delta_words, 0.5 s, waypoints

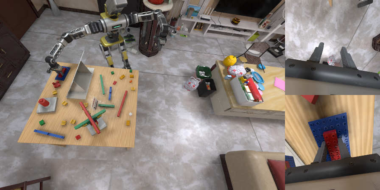R -772 1145 822, -1 100 0, -99 -1 10, 30. L 282 846 1034, 0 100 0, -5 0 100, 47. Base. Camera 1174, 10 88 47, 99 -12 0

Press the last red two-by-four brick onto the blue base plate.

R down 10 tipaway 0 close 30 L left 1 near 1 tipaway 0 B500500500
